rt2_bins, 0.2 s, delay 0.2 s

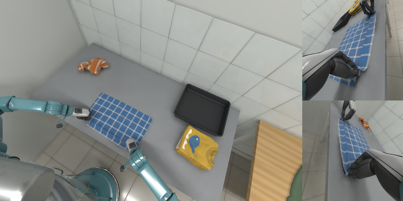R 445 -178 804, -2 -3 -100, 67 74 -4, 0, tips 9 45 124, 20 49 125, 5 52 127. L 472 175 804, -1 1 -100, -71 71 2, 0, tips 17 -42 125, 22 -56 127, 3 -46 124. Base. Camera 342 -291 1692, 45 15 -88, 45 -89 7

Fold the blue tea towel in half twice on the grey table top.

0 128 128 128 128 128 128 242 127 105 133 129 149 133 128 145 132 128 128 128 128 128 128 244 126 157 137 129 105 134 127 108 132 128 128 128
